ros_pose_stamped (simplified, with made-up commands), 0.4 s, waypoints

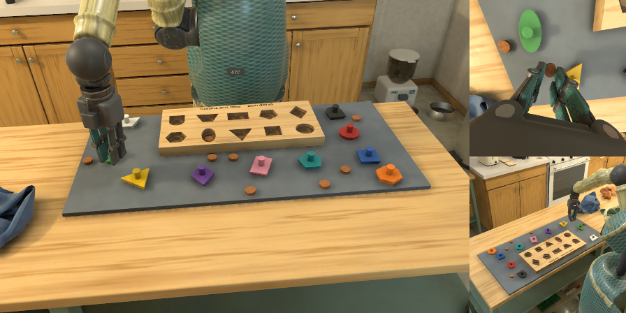R 751 -274 83, 0 0 -100, 32 95 0, 20. Base. Camera 1520 51 645, -80 -4 -60, -3 100 -2
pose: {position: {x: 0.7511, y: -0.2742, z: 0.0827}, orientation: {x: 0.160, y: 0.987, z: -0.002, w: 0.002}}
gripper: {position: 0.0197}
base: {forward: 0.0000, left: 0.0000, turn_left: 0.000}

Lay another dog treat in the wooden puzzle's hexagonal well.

pose: {position: {x: 0.6730, y: -0.1830, z: 0.0908}, orientation: {x: 0.160, y: 0.987, z: -0.001, w: -0.002}}
gripper: {position: 0.0186}
base: {forward: -0.0002, left: 0.0000, turn_left: 0.000}
